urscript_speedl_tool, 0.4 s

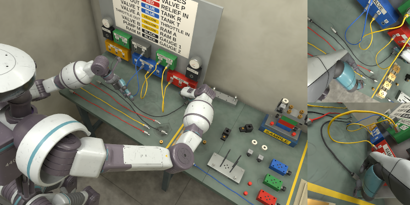R 242 1249 939, 16 96 21, -71 -3 70, 15, tips 24 33 133, 26 83 135, 8 54 93. L -112 1101 848, 66 40 -63, 5 -86 -50, 16, tips 22 -32 153, 23 -83 155, 9 -54 93. Base. Camera 2067, 1 80 59, 100 -2 0

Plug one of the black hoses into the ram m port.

speedl(in_tool([0.011, 0.000, 0.038, 0.00, 0.00, 0.00]), a=5) # right
rq_move(222) # right
set_thumb([0.000, 0.000, 0.000]) # right
set_index([0.000, 0.000, 0.000]) # right
set_middle([0.000, 0.000, 0.000]) # right
speedl(in_tool([0.000, 0.000, 0.000, 0.00, 0.00, 0.00]), a=5) # left
rq_move(221) # left
set_thumb([0.000, 0.000, 0.000]) # left
set_index([0.000, 0.000, 0.000]) # left
set_middle([0.000, 0.000, 0.000]) # left
set_base([0.000, 0.000, 0.000])
